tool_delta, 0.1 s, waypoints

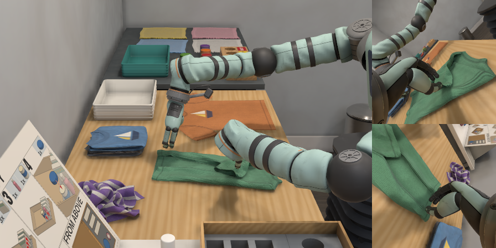R -39 600 1267, -12 95 28, -28 24 -93, 14, tips 13 29 103, 18 53 104, 3 56 105. L 133 597 1137, 4 94 34, -5 34 -94, 12, tips 13 -29 103, 18 -52 104, 3 -55 104. Base. Camera 662, 0 40 92, 100 0 0

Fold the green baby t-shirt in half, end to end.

R503490495496504503494t500501500i500499500m500499500 L507503490492496487494t500500500i500502500m500500500 B500500500
